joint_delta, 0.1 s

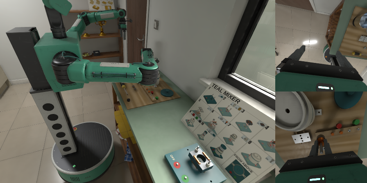R joints 89 24 -93 94 89 -87 70, 591 -50 105, 0 -1 -100, 1 -100 1, 20. L joints 133 65 -119 95 108 -99 27, 553 459 313, 0 0 -100, 0 -100 0, 110. Torso joints 601. Base. Camera 183 -943 647, 30 77 -57, 94 -35 3

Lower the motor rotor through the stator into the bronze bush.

R504503503503504495499494 L500500500501500500500500 B500500500
